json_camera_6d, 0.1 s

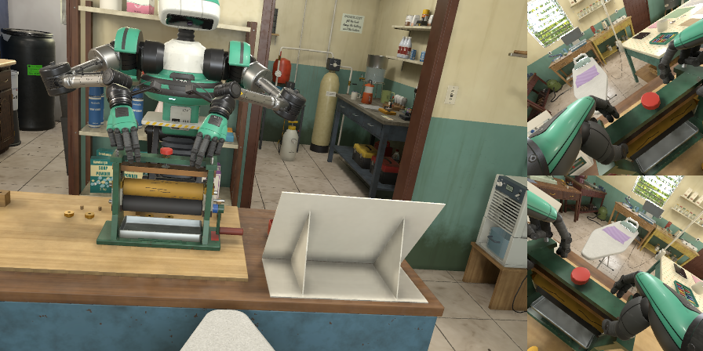R -352 -55 1230, 8 94 32, 26 29 -92, 49, tips 15 15 124, 24 79 125, 6 79 125, -10 40 66, -22 39 60. L -184 -43 1254, -32 91 26, 2 -27 96, 49, tips 15 -15 124, 23 -79 126, 7 -79 126, -10 -40 66, -21 -39 60. Base. Camera 630, 12 -94 -31
{"right": {"position": [-0.352, -0.055, 1.230], "rotation": [0.964, -0.153, 0.219, 0.255, 0.289, -0.922], "gripper": 0.049, "thumb": [0.015, 0.015, 0.124], "index": [0.024, 0.079, 0.125], "middle": [0.006, 0.079, 0.125], "ring": [-0.010, 0.040, 0.066], "little": [-0.022, 0.039, 0.060]}, "left": {"position": [-0.184, -0.043, 1.254], "rotation": [-0.947, -0.314, -0.070, 0.019, -0.270, 0.963], "gripper": 0.049, "thumb": [0.015, -0.015, 0.124], "index": [0.023, -0.079, 0.126], "middle": [0.007, -0.079, 0.126], "ring": [-0.010, -0.040, 0.066], "little": [-0.021, -0.039, 0.060]}, "base": [0.000, 0.000, 0.000]}

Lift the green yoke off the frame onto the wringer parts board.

{"right": {"position": [-0.353, -0.053, 1.230], "rotation": [0.964, -0.157, 0.214, 0.252, 0.295, -0.922], "gripper": 0.027, "thumb": [0.015, 0.027, 0.124], "index": [0.024, 0.066, 0.125], "middle": [0.006, 0.066, 0.125], "ring": [-0.010, 0.040, 0.066], "little": [-0.021, 0.039, 0.060]}, "left": {"position": [-0.184, -0.040, 1.254], "rotation": [-0.945, -0.317, -0.074, 0.017, -0.277, 0.961], "gripper": 0.026, "thumb": [0.015, -0.027, 0.124], "index": [0.023, -0.066, 0.125], "middle": [0.007, -0.066, 0.125], "ring": [-0.010, -0.041, 0.067], "little": [-0.021, -0.039, 0.060]}, "base": [0.000, 0.000, 0.000]}
